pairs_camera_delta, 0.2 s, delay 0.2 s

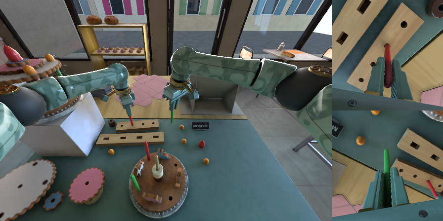R 32 -14 526, -11 67 73, -70 47 -54, 11. L -194 11 618, 0 75 66, -49 -57 65, 11. Base. Head 0 41. Camera 536, 0 -75 -66

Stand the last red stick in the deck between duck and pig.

R: position x=+4 y=+42 z=-30 rotation rx=-0.1 ry=-0.4 rz=-0.4 grip=-3 | L: position x=+1 y=-24 z=-22 rotation rx=+0.1 ry=+0.0 rz=-0.1 grip=-3 | base forward=+0 left=+0 turn_left=+0.0
